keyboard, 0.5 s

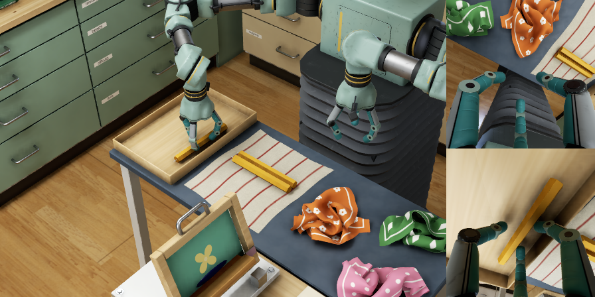R -128 1292 1506, 0 100 0, 72 0 -70, 52, tips 0 -34 147, 29 17 147, -29 17 147. L 260 1124 1317, 1 100 0, -96 1 -29, 60, tips 0 38 147, 33 -19 147, -32 -19 147. Base. Camera 1324, -3 66 75, 100 5 0

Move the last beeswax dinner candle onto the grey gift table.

R> a7 f7 w7 q1 x1
